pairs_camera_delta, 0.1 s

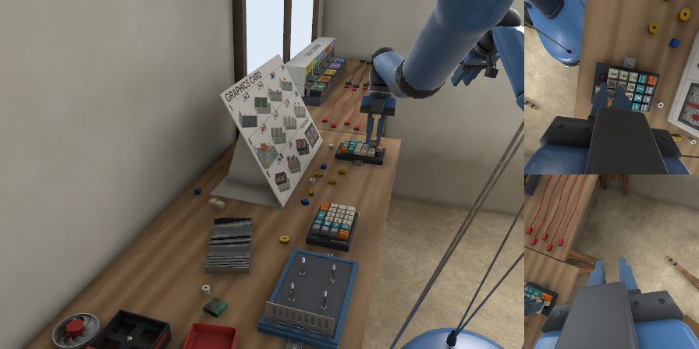R 599 -285 1338, -10 47 88, 98 -9 16, 28. L 320 -100 1281, -11 98 16, -94 -15 29, 17. Base. Camera 564, 0 -88 -47

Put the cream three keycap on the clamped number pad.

R: position x=+0 y=+0 z=+0 | L: position x=+0 y=+5 z=+3 grip=+10
